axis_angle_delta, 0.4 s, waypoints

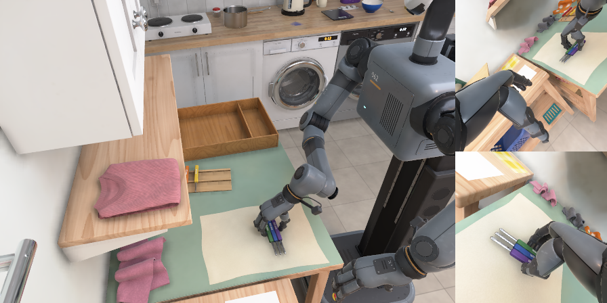R 474 116 837, -1 0 -100, 100 2 -1, 37, tips 17 21 124, 26 75 125, 6 75 125, -14 43 56. L 341 399 961, 0 -1 -100, -97 24 0, 96, tips 17 13 122, 29 -106 123, 6 -107 125, -18 -107 121. Base. Camera 681 720 1699, -9 -76 -64, -99 16 -5

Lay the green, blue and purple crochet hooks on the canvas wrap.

right position: -0.1 0.0 0.2; rotation: 0.50 0.85 0.14 0.1; gripper: 5.0; thumb: 0.0 -0.8 0.0; index: 0.1 0.6 0.0; middle: 0.0 0.6 0.0; ring: 0.0 -0.1 0.8
left position: 0.0 0.0 0.0
base: 0.0 0.0 0.0
